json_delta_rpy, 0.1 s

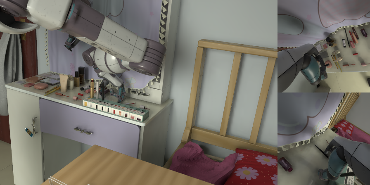R 708 -73 25, 10 17 -98, 36 -93 -12, 44, tips 20 14 150, 22 102 151, 9 54 93. L 674 213 247, -62 16 -76, -71 -52 47, 0, tips 25 -47 134, 27 -68 136, 9 -55 79. Base. Camera -440 -879 551, 82 46 -33, 51 -86 8

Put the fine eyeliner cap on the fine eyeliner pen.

{"right": {"position": {"x": 0.1, "y": 2.8, "z": -0.2}, "index": {"index_x": -0.1, "index_y": 0.1, "index_z": 0.9}}}
